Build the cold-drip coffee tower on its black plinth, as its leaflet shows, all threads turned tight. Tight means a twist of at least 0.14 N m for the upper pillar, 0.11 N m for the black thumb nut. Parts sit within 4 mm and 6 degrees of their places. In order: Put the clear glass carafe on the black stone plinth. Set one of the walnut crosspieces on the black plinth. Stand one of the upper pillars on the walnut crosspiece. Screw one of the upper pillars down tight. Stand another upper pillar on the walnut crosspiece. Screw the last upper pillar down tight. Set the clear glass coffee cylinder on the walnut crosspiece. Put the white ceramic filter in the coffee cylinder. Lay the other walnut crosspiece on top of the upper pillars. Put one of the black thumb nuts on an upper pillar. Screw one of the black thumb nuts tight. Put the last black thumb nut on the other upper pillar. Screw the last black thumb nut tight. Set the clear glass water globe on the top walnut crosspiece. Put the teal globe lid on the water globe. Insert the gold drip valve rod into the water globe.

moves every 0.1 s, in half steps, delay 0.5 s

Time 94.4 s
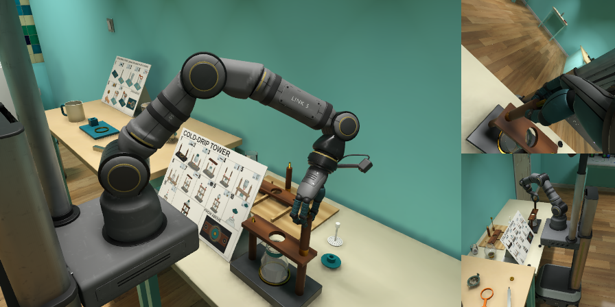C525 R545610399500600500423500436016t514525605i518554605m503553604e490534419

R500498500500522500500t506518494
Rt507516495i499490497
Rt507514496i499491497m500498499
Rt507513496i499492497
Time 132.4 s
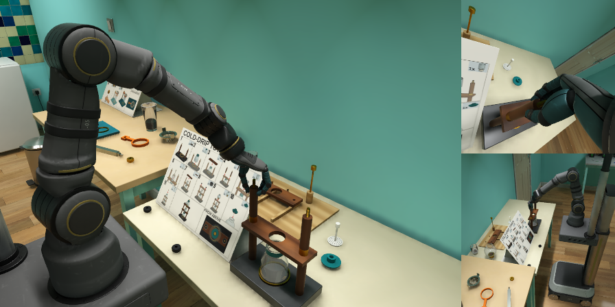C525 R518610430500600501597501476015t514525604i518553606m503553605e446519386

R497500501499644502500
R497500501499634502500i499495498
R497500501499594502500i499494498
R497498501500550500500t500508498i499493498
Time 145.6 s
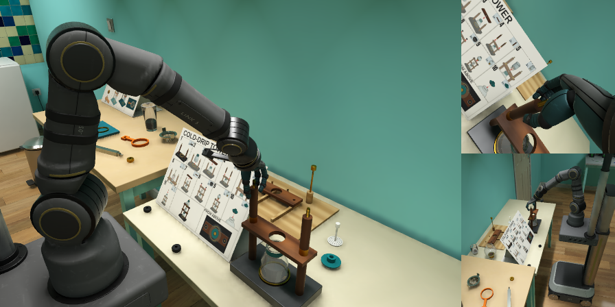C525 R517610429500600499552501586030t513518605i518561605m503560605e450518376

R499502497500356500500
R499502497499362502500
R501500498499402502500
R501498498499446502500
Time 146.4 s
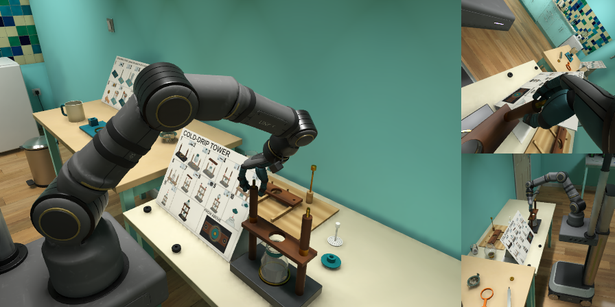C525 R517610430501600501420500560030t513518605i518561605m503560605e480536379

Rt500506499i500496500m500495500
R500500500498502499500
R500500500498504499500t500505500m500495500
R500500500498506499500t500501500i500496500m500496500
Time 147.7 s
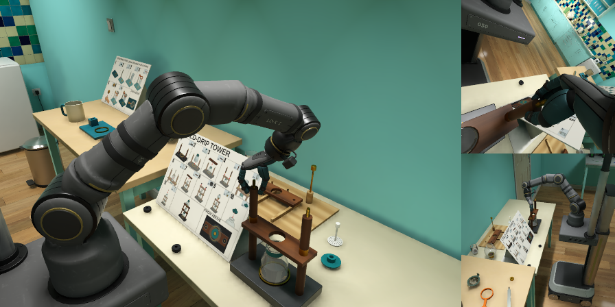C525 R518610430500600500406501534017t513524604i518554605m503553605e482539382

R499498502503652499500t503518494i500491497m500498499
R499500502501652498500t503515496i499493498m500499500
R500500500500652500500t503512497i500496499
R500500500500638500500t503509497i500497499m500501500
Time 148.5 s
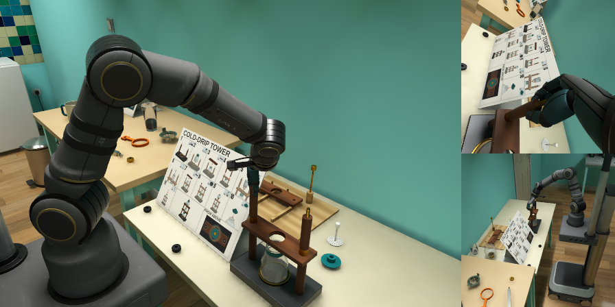C525 R518610430501600500502500600015t511524604i518553604m503551604e463523374

R500500500500560500500
R501498503501554498500t503516495i499489497m501495499
R501498503501552498500t502514496i499490497
R501498503501550498500
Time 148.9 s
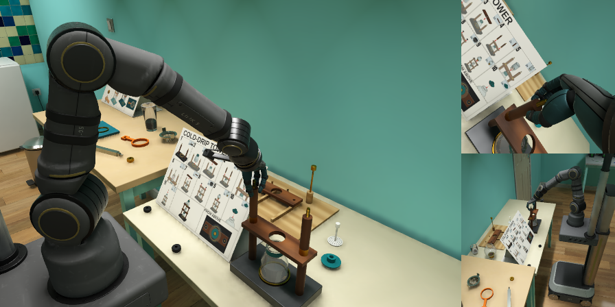C525 R518610429500600500560500580016t512525604i518554605m503552605e449518376

R502498501500550500500m500495498e489502517
R502498501500550500500
R502500501500566500500t504513496i500491497
R503498499501594498500t504512496i500492497m500496498
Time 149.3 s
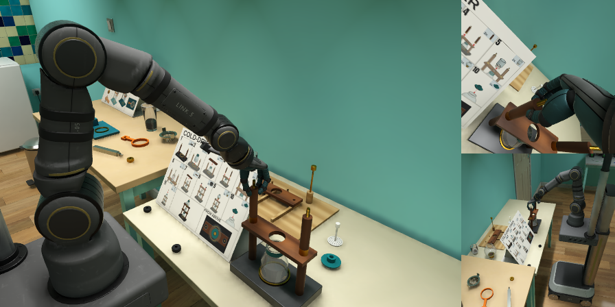C525 R517610429500600499581501559014t513526604i518554605m503552605e445517378

R503498499499622497500t503511497i500492498
R503498499499640497500
R503498499499648497500t502513496i499491497
R500498500498652499500i499492497
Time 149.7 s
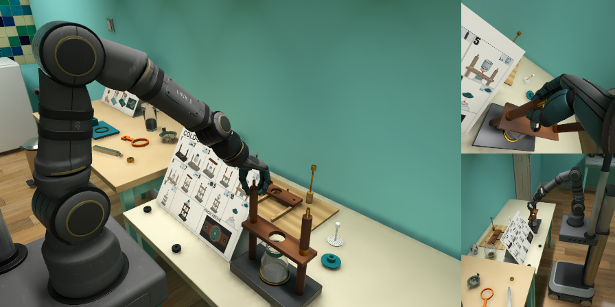C525 R517610429500600500595501531014t512526604i517554605m503552605e443517380

R500498500498652499500t503513496i499493498m501498499
R498498499500652500500i500494498
R498500499500640500500
R498500499501614503500
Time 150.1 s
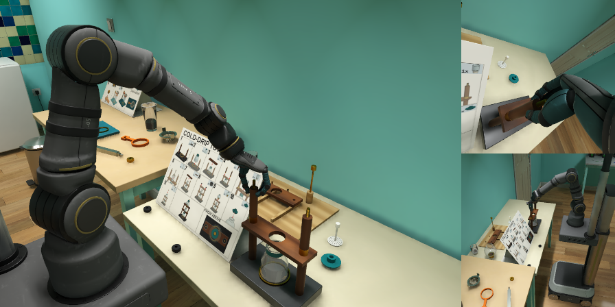C525 R518610429500600500597500477015t513525604i518554605m503551604e445519388

R498500499501588503500
R498498499501572503500
R498498499501564503500t504514496i499491498m500495499
R500498500502562501500t504513497i499492498m500496499
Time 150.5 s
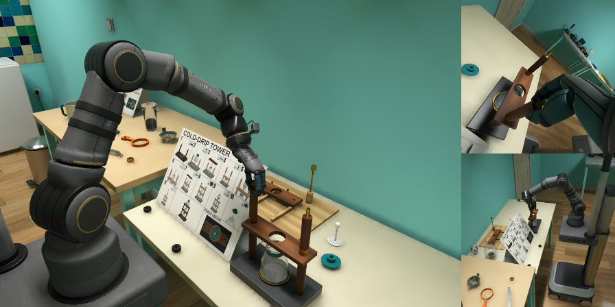C525 R518610429501600500538499407015t512525604i518554605m504552604e452527403

R500498500500562500500t504511497i499493498
R500500500500562500500
R500500500500554500500t504510497i499494498m500497499
Rt505509498m500499500
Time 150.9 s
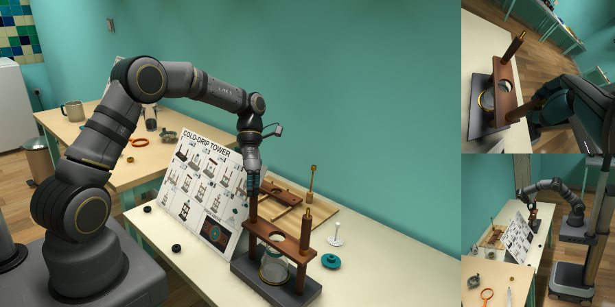C525 R517610429501600500487500401015t512525604i518554605m504552604e460535410

R501498498502516501500t505507498i499495498
Rt506507499i499495499
Rt506506499i499496499
Ri500495499
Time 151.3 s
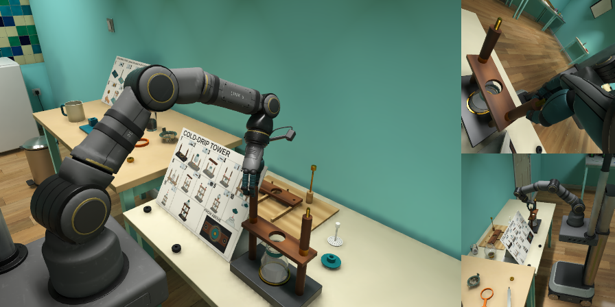C525 R517610430501600499458500409014t512525604i518554605m504551605e465540412

R502500497500500500500t504505499i500496499
Rt500502500i500499500
Rt498500500i500501500m500501500
R501500498500498500500t498499500
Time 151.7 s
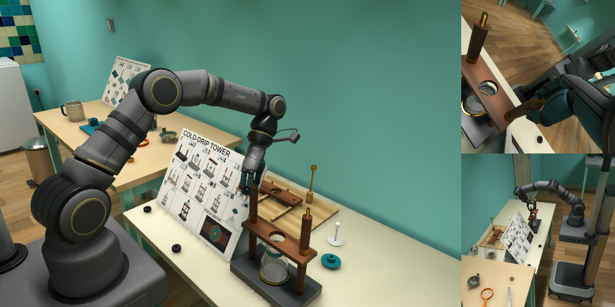C525 R517610430500600500445500417015t511525604i517555605m504551605e467541412

R501500498500494500500t499499500i500502500m500502500
R501500498500460500500t499498500i500503500m500503500
R499500497500420500500t500495499i500505500m500507500
R499498497500386500500t500495499m500508500
R498498496500370500500t501496500
R501498496500366500500t501498500
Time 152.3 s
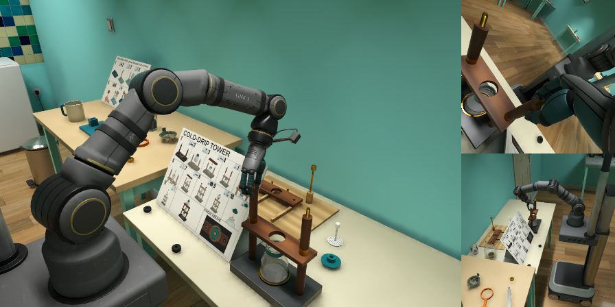C525 R517610429501600500445500417018t512523605i518556605m504552605e467541412

R501498496500364500500
R502498497500364500500
R501498498500364500500
R501500498500366500500
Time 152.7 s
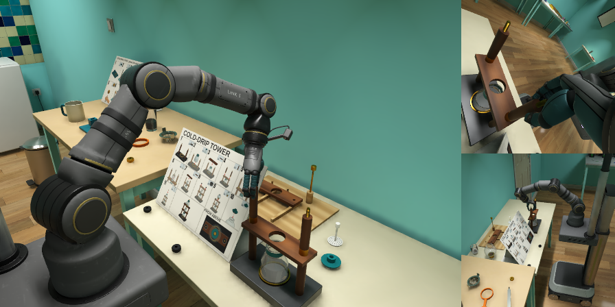C525 R517610429501600500476500403027t512519604i518560605m504558605e462537411

R501500498500366500500
R503500499500366500500
R503500499500368500500
R503500499501390498500
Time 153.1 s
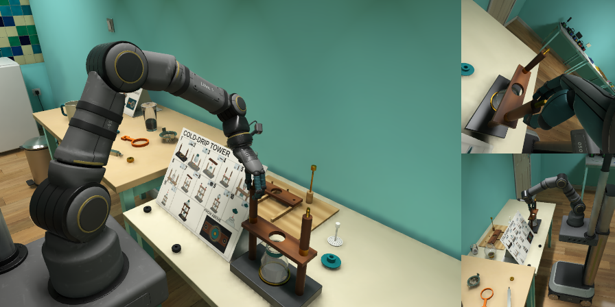C525 R518610429500600501550500413031t512517604i518561605m504561605e451526402

R503500499501416498500
R503500499500438500500
R502500501500446500500
R504498501500450500500
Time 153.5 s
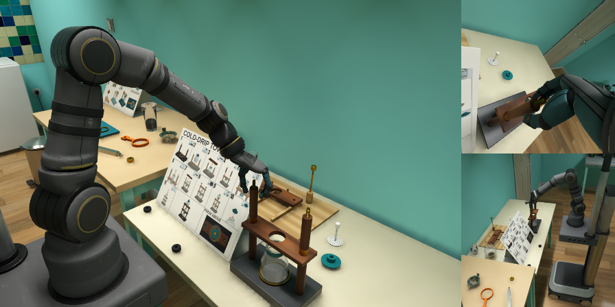C525 R518610428500600500596500472031t512517604i518561605m504561605e445519388

R504498501500450500500
R504498501500450500500
R504500501500450500500
R503498502501450498500e522502485
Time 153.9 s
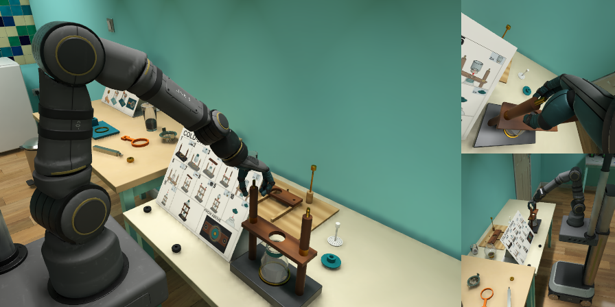C525 R518610428500600500597500526031t512517604i518561605m504561605e443517381

R502498504503450499500
R503498502503446499500
R503498502502424501500
R505498503503404502500
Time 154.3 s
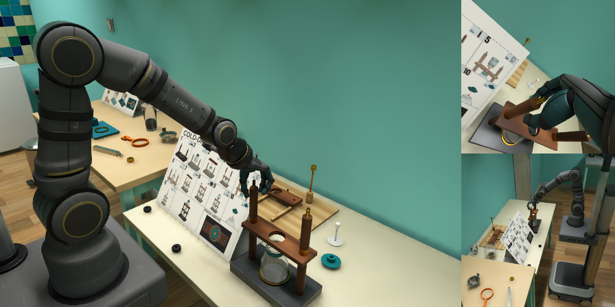C525 R518610428499600500586501551031t512517604i518561605m504561605e444517379

R506500502511424517500
R508502498519464537500
R509506497524502554500
R509508494526520563500
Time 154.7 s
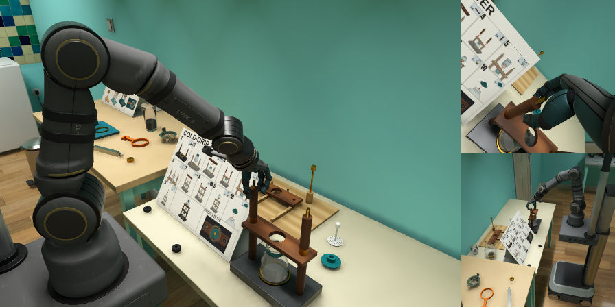C525 R518610428499600500568501573031t512517604i518561605m504561605e447517377

R509508494527524564500
R506508494530526563500
R505508496533526563500e562542471
R505508496534526558500
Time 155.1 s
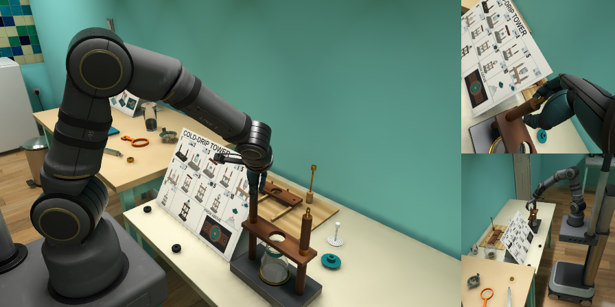C525 R519610429494600502534500594031t512517604i518561605m504561605e457520376

R505506496525518543500
R502502497515510524500
hold
hold
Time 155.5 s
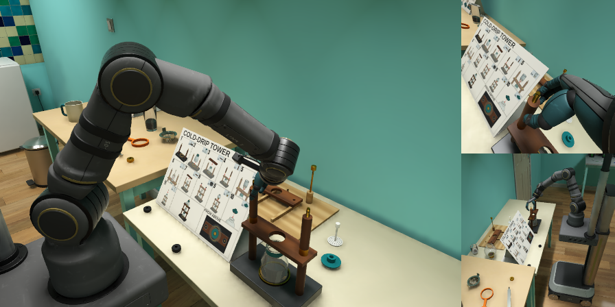C525 R519611429459589520544500590031t512517604i518561605m504561605e468526374

hold
R501502503498502499500t500502500i500498500m500498500
R499502504t500505500i500495500m500495500
hold
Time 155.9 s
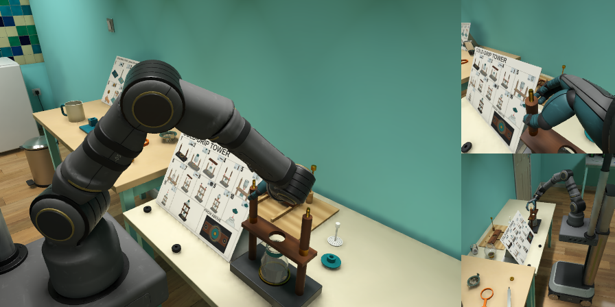C525 R519612429441572538554500584031t512517604i518561605m504561605e476532370

R499500502500502500500t500505500i500495500m500495500
Rt500504500i500495500m500495500
Rt500499500i500495500m500495500
R500500500500502500500i500499500m500495500
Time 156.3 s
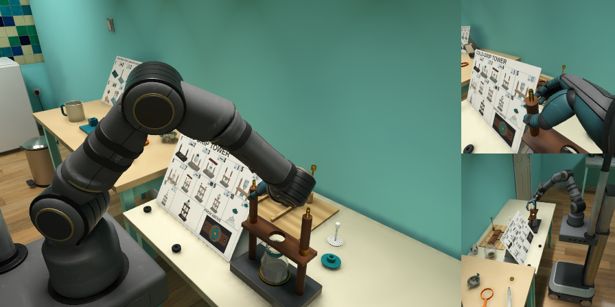C525 R519612429440570539555500584029t512518604i518560605m504560605e476532370

Rt501507498i500496498m500499499
Rt502519495i499489496m500496498
R500500500500502500500t503528489i499482493m500492496
Rt503529488i499481492m500490495
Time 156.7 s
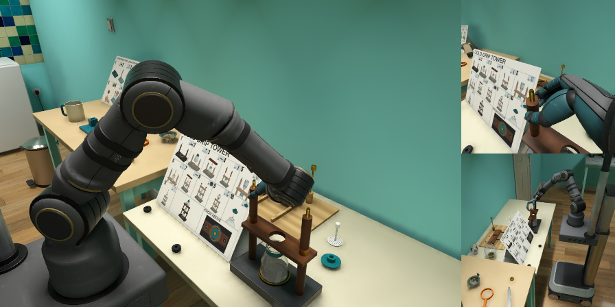C525 R518612429441570540556500583019t512522604i518555605m504554605e476532370

R502500501500502500500i499480492
R502500501500502500500m501490496
R502500501500504500500
R501500498500518500500i504480492
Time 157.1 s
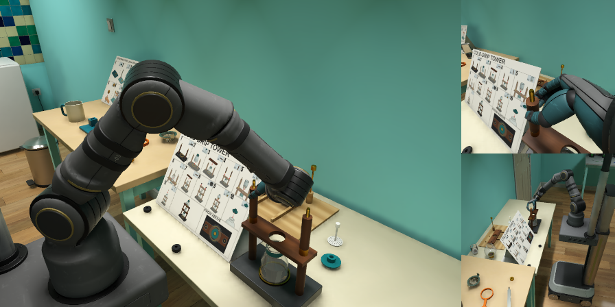C525 R518612429441570540556500583016t513524604i517553605m503553605e475531370

R499500497500534500500
R498500496500546500500
R497498498500550500500
R497498498500552500500i495483492m500491496
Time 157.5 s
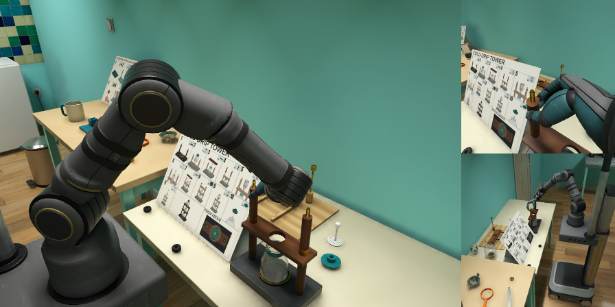C525 R518612429441570541557500582015t511524604i513552605m503552604e475531370

R497500498500550500500
R498500499500536500500t506528488i495482492
hold
hold
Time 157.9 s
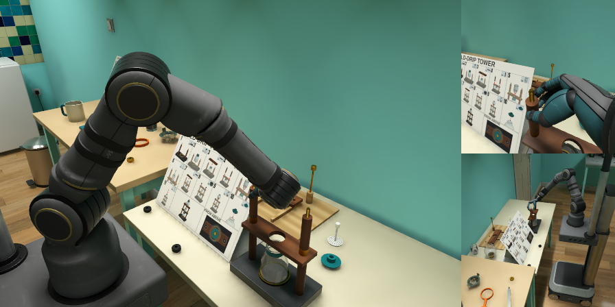C525 R518612429450570551571500571014t511525604i522551605m504552605e471528369

hold
Rt509527488i497480491
hold
R502502501502508501500
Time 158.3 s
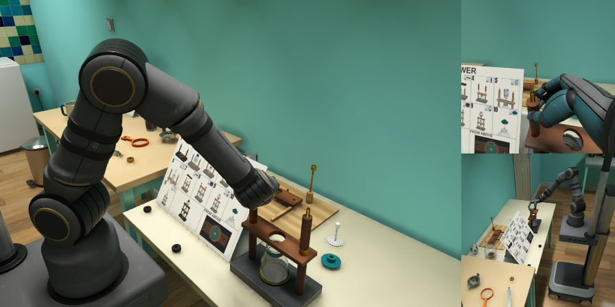C525 R518612429464570561586500551014t509525604i520552605m503553605e464524369

R501500503503520499500
R501500503503530499500t508528488i492480490
R499500502503536499500
R499500502502532501500
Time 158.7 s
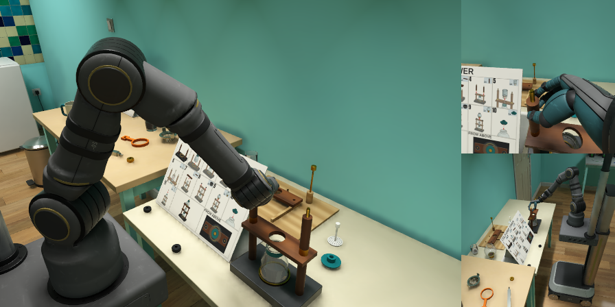C525 R518612429464570562587500550013t510526604i523551605m503552605e463523369

R502502501500522500500
Rt510528488i500480491
hold
Ri498479490
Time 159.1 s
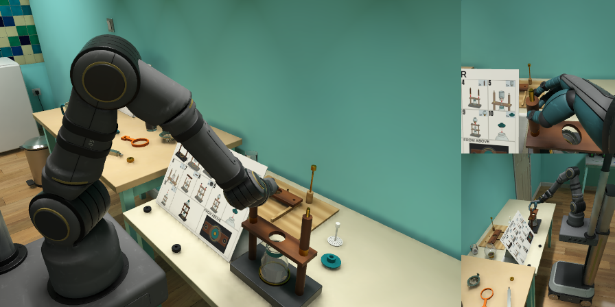C525 R518612429471570566591500540014t511526604i521552605m503552605e461522370

Ri492478489
R502500501500500500500
Ri500480491
hold
